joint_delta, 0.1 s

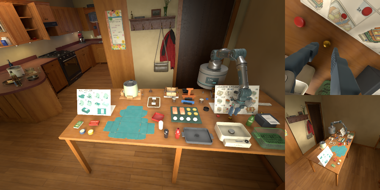R joints -18 69 70 0 41 -12, 670 202 846, 0 0 -100, -49 87 0, 40. Torso joints 318. Base. Camera 1851 -239 1730, -76 -36 -55, -38 92 -7

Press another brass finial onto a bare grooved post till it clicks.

R501511497503489496500 B500500500
